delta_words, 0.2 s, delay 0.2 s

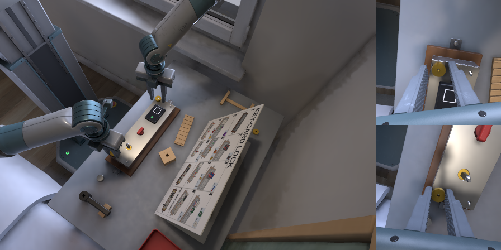R -228 784 285, 0 100 0, 93 0 -37, 24. L -82 782 522, -1 100 0, 97 1 -24, 38. Base. Camera 852, 5 89 45, 100 -5 0

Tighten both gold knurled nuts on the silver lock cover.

R right 0 ccw 54 open 15 L up 8 near 1 ccw 33 open 1 B500500500
